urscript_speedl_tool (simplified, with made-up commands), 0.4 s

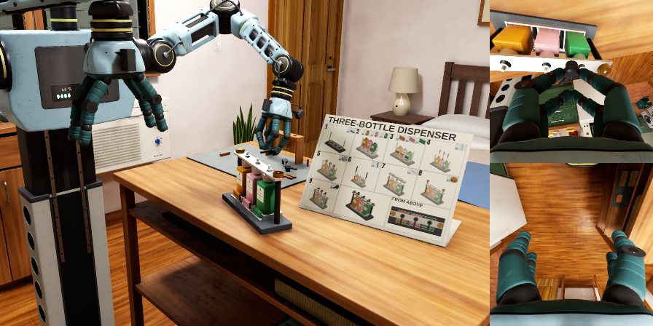R -196 165 691, 0 100 0, 74 0 67, 112, tips 19 -66 131, 19 66 131, -19 66 131, -19 -66 131. L 68 336 1189, -23 93 -28, 54 -12 -83, 17, tips 18 17 131, 19 -16 131, -19 -6 128, -19 5 127. Base. Camera 548, 0 31 95, 100 -1 0

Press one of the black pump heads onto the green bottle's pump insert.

right: speedl(in_tool([0.000, 0.000, 0.000, 0.00, 0.00, 0.00]), a=5)
right: rq_move(0)
right: set_thumb([0.000, 0.000, 0.000])
right: set_index([0.000, 0.000, 0.000])
right: set_middle([0.000, 0.000, 0.000])
right: set_ring([0.000, 0.000, 0.000])
left: speedl(in_tool([-0.040, 0.032, 0.037, -0.06, -0.19, -0.55]), a=5)
left: rq_move(251)
left: set_thumb([0.000, 0.000, 0.000])
left: set_index([0.000, 0.000, 0.000])
left: set_middle([0.000, 0.000, 0.000])
left: set_ring([0.000, 0.000, 0.000])
set_base([0.000, 0.000, 0.000])
